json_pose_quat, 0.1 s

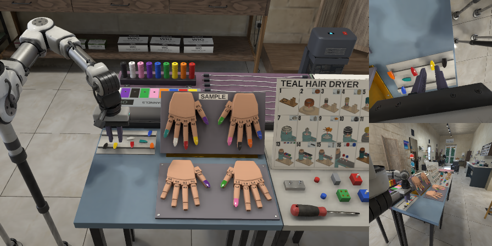R 525 136 913, 0 0 -100, -100 -9 0, 22. Base. Camera 823 -661 1665, -6 77 -64, 100 9 2
{"arm": {"position": [0.525, 0.136, 0.913], "rotation": [0.001, -0.737, 0.676, 0.000], "gripper": 0.022}, "base": [0.000, 0.000, 0.000]}

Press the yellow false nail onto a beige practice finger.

{"arm": {"position": [0.519, 0.139, 0.905], "rotation": [0.000, -0.738, 0.675, 0.002]}}
